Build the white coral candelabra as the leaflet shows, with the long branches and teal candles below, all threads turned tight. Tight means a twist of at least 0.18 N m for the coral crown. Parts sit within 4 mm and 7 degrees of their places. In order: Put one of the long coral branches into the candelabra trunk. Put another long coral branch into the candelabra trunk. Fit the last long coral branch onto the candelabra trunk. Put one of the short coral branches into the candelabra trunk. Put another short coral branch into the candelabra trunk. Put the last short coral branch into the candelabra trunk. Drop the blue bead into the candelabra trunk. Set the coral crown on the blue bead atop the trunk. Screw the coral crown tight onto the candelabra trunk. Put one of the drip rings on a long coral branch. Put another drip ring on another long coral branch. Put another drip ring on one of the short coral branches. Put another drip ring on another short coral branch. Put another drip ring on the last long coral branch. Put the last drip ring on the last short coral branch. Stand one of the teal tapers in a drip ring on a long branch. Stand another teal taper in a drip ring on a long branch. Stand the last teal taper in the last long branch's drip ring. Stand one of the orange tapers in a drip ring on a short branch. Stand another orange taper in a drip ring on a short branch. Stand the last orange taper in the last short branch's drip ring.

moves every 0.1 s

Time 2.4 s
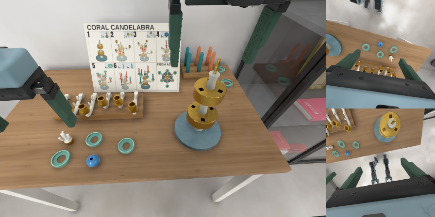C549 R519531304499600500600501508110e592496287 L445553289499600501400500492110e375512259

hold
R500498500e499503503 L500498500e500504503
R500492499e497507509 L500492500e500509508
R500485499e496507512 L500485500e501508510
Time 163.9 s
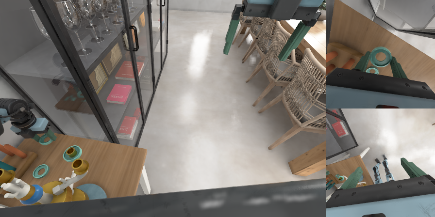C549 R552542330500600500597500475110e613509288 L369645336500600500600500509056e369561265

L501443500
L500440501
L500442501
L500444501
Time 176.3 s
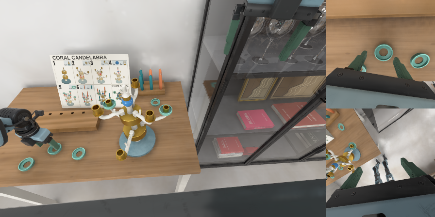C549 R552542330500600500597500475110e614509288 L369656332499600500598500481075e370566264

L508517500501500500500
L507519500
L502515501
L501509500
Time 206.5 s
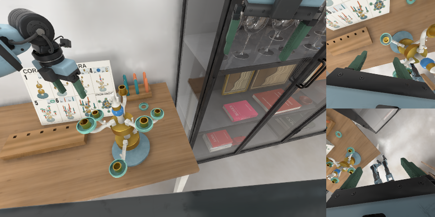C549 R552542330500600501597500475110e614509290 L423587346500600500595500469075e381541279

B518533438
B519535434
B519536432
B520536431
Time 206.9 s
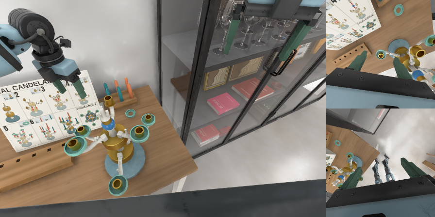C549 R552542330500600501597500475110e614509290 L423587346500600499595500469075e381541278

B520536431
B519536433
B518534436
B518532439
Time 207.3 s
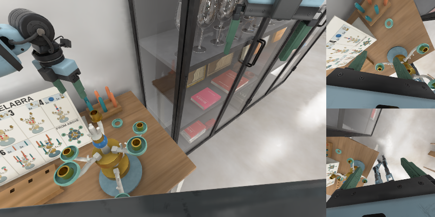C549 R552542330500600501597500475110e614509290 L423587346500600499595500469075e381541279

B516530443
B514527449
B512524456
B510520463
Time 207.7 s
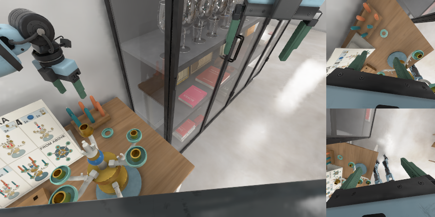C549 R552542330500600501597500475110e614509289 L423587346500600499595500469075e381541280

B508515471
B505511480
B503506489
hold
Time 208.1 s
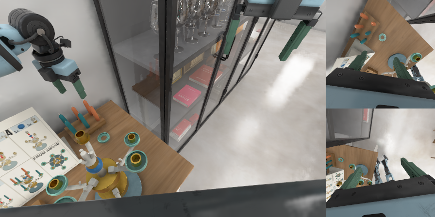C549 R552542330500600500597500475110e614509288 L423587346500600499595500469075e381541282

hold
hold
hold
hold
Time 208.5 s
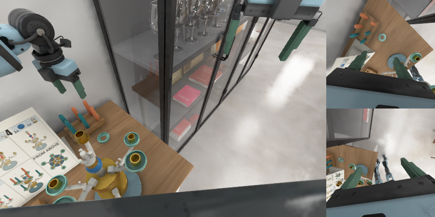C549 R552542330500600500597500475110e613509288 L423587346500600500595500469075e381541282

L500511500500501500500
L500524500
L500540500500502500500
L500550501500504500500
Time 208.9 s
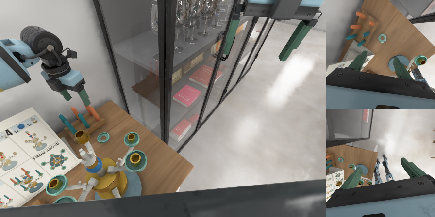C549 R552542330500600500597500475110e613509288 L423599346500600499594500467075e380546282

L500559500500504500500
L501563500500504500500
L501565500501504500500
L500564500501505500500
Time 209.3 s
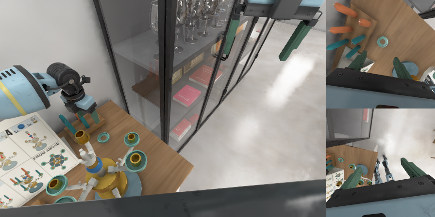C549 R552542330500600501597500475110e613509288 L424626346500600500592500461075e382557282

L500563500501505500500
L500560501500504500500
L500551500500503500500e513520503
L500540500
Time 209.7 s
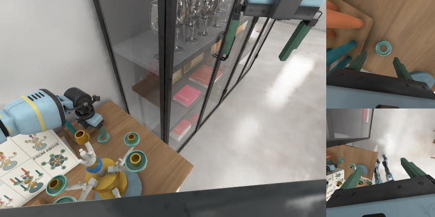C549 R552542330500600501597500475110e614509288 L423650347500600499590500456075e388568283

L500527501501501500500
L501519499
L500508500
L500503500
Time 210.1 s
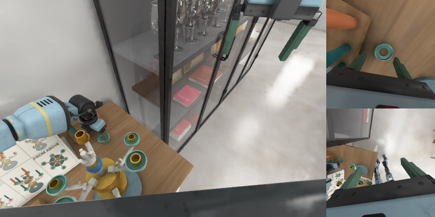C549 R552542330500600500597500475110e614509288 L424657347500600500589500455075e390572283

hold
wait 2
L505507500
L508515500
L507518500
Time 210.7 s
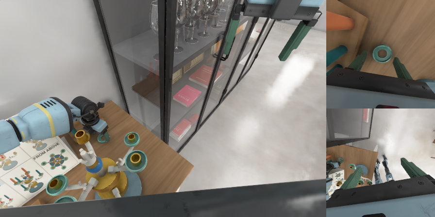C549 R552542330500600500597500475110e614509288 L425660347500600500589500455075e392574284

L504514500
L501508499
L500503500
hold
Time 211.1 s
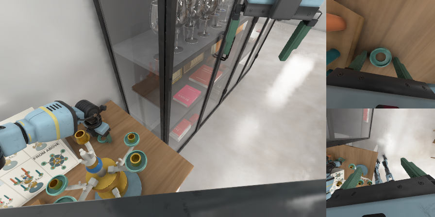C549 R552542330500600500597500475110e614509288 L426664347500600500589500455075e394576284

hold
L500500500500500499475
hold
L500500500500500500500
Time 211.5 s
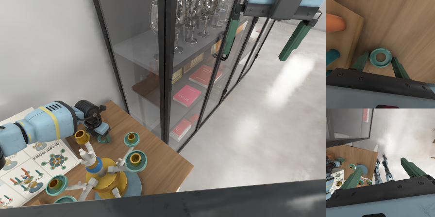C549 R552542330500600500597500475110e614509288 L426664347501600500589499455059e394576284

hold
L500498500
L500488500
L500476499
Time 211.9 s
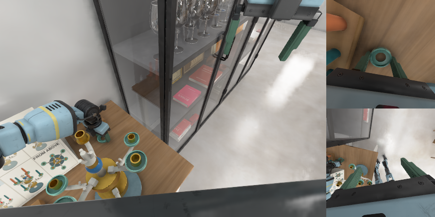C549 R552542330500600500597500475110e613509288 L426662347500600500589500455056e393575284

L502460496500499500500
L504448492500498500500
L505439488500496500500
L506438483499496499500
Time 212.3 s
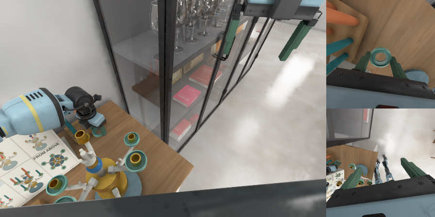C549 R552542330500600500597500475110e614509288 L428641343500600501591500458056e385566282

L507436481499496499500
L508436481499495500500e485470493
L508436481499495500500e488470494
L509436479499495500500e490472494
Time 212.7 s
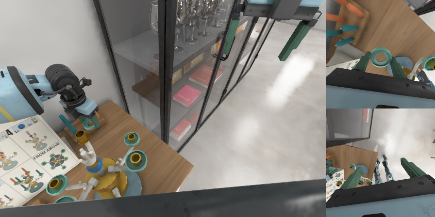C549 R552542330500600501597500475110e614509288 L431614335500600501593500464056e378554278

L510438476499495500500e491475494
L511441472499495500500e492476494
L514448464499495500500
L517458458499496500500
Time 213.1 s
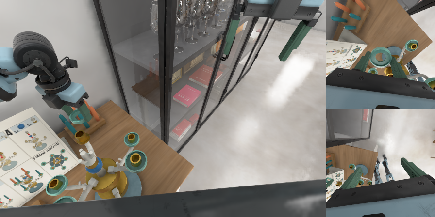C549 R552542330500600500597500475110e614509288 L435589322500600501596500471056e374543275

L517475459499497500500
L514493465499497500500
L509507478
L504512491
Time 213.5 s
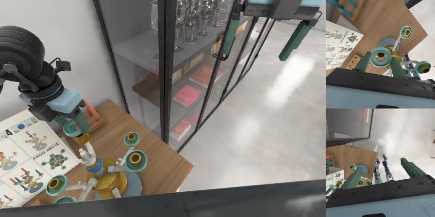C549 R552542330500600500597500475110e613509288 L441584308500600501597500474056e372541273

L501510498
hold
hold
hold
hold
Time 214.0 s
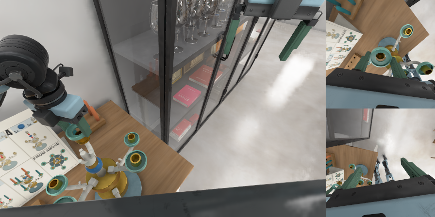C549 R552542330500600501597500475110e613509288 L441587308500600500597500474056e372543273

L500500500
L500502499
L500505499
L499506499
L499504499
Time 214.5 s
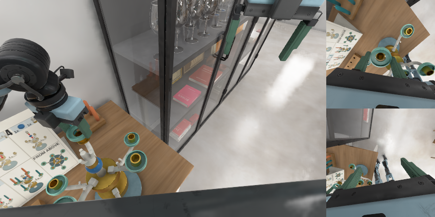C549 R552542330500600500597500475110e614509288 L441589307500600500597500474056e372543272

L500504500
L500504500
L500503500
L500503500
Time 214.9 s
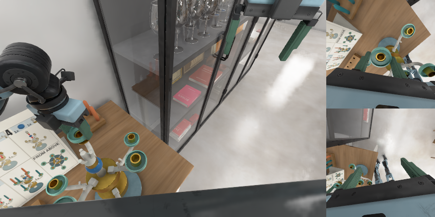C549 R552542330500600500597500475110e614509288 L441590307500600500597500474056e372544272

L500504500
L500505500
L500505500
L500505499
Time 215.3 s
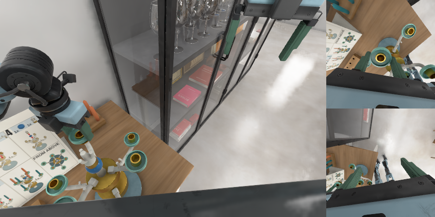C549 R552542330500600500597500475110e614509288 L441592307500600500597500474056e372545272

L501505499
L501506500
L500506500
L500506500
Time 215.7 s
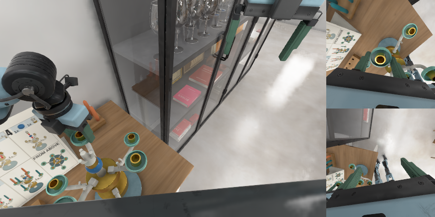C549 R552542330500600500597500475110e614509288 L441594307500600500597500474056e372546272

L500505500
hold
hold
L500500500500500500518
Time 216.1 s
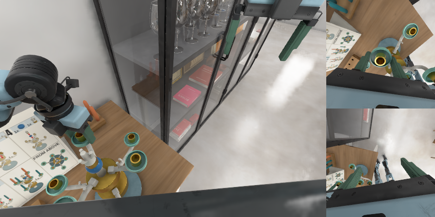C549 R552542330500600500597500475110e614509288 L441596307500600500597500474056e372547272

hold
hold
hold
hold
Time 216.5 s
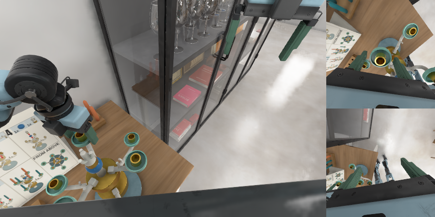C549 R552542330500600500597500475110e614509288 L441596307500600500597500474074e372547272

L500494500
L500485500
L499475501500499500500e500486500
L497469504e500483500
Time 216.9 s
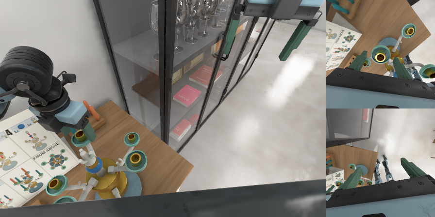C549 R552542330500600500597500475110e614509288 L441590307500600500597500475074e372544272

L487478517500498500500e498489498
L475496533500496500500e498499498
L466511544500494500500e498506498
L463520547500493500500e500508500
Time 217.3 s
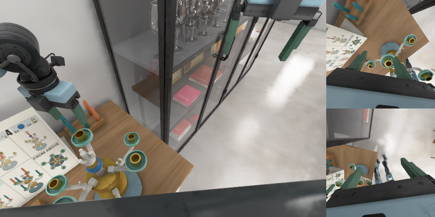C549 R552542330500600500597500475110e613509288 L432586319501600500598499480074e371542271

L464527545500493500500
L466531544501494501500
L467534543501494501500
L468536542501494501500
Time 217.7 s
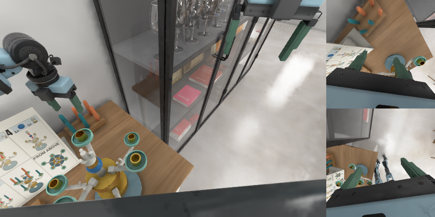C549 R552542330500600501597500475110e613509288 L417598339501600499599499490074e374547274

L469538540501494501500
L471538538501494500500
L475534532501495500500
L482530524501496501500
